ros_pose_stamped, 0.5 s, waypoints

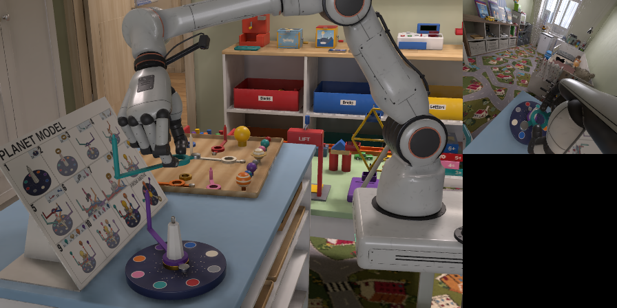R 548 280 200, -25 0 -97, 0 100 0, 23, tips 24 35 155, 24 94 157, 9 64 89, -14 61 79, -31 59 72. Base. Camera 268 1311 590, 16 -93 -33, -99 -16 -2
pose: {position: {x: 0.5478, y: 0.2795, z: 0.2001}, orientation: {x: 0.000, y: -0.992, z: 0.001, w: 0.126}}
gripper: {position: 0.0231}
thumb: {thumb_x: 0.0235, thumb_y: 0.0349, thumb_z: 0.1548}
index: {index_x: 0.0240, index_y: 0.0945, index_z: 0.1569}
middle: {middle_x: 0.0091, middle_y: 0.0640, middle_z: 0.0889}
ring: {ring_x: -0.0141, ring_y: 0.0610, ring_z: 0.0794}
little: {little_x: -0.0308, little_y: 0.0591, little_z: 0.0725}
base: {forward: 0.0000, left: 0.0000, turn_left: 0.000}

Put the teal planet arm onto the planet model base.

pose: {position: {x: 0.5418, y: 0.3572, z: 0.1494}, orientation: {x: 0.294, y: -0.947, z: 0.037, w: 0.125}}
gripper: {position: 0.0077}
thumb: {thumb_x: 0.0250, thumb_y: 0.0473, thumb_z: 0.1507}
index: {index_x: 0.0255, index_y: 0.0826, index_z: 0.1526}
middle: {middle_x: 0.0092, middle_y: 0.0636, middle_z: 0.0891}
ring: {ring_x: -0.0144, ring_y: 0.0615, ring_z: 0.0790}
little: {little_x: -0.0300, little_y: 0.0589, little_z: 0.0731}
